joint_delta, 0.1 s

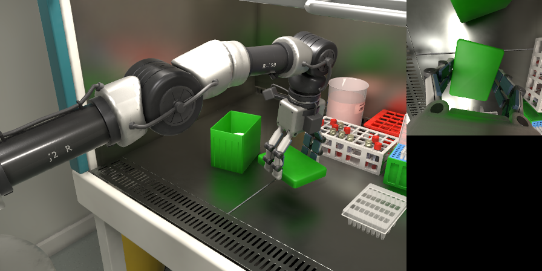R joints -33 73 23 6 83 -87, 584 396 69, -5 10 -99, 87 49 0, 94. Torso joints 21. Camera 374 -407 562, 1 89 -46, 100 -3 -3

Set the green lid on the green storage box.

R488464520502497606490
